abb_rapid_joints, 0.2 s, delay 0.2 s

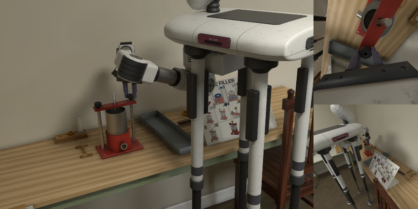R joints -92 112 78 130 66 85 -151, 564 130 262, 0 0 -100, 93 37 0, 33. Torso joints 663. Base. Camera -789 1124 894, 70 -60 -38, -66 -75 -5
MoveAbsJ [-91.5,111.5,78.2,129.7,66.0,85.1,-151.2], vmax, fine, tool0;
g_MoveTo 32.7;
Set_torso [663.4];
Set_base [0.0,0.0,0.0];

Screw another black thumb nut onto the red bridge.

MoveAbsJ [-91.6,111.4,78.5,129.8,66.2,84.9,-151.2], vmax, fine, tool0;
g_MoveTo 21.7;
